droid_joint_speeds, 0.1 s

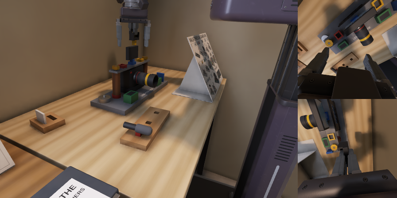R joints -9 50 1 95 -1 34 105, 508 -118 265, 1 0 -100, 100 -9 1, 10. L joints -20 29 35 92 -1 24 -33, 419 63 239, 0 0 -100, -80 -60 0, 94. Torso joints 872. Base. Camera 89 729 331, 33 -86 -40, -93 -37 5

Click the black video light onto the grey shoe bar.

[-0.26, -0.45, 0.11, 0.51, 0.00, -0.16, 0.26, 1.00, 0.39, -0.13, 0.28, 0.31, 0.03, -0.46, 1.24, 0.00, 0.000, 0.000, 0.000, 0.00]
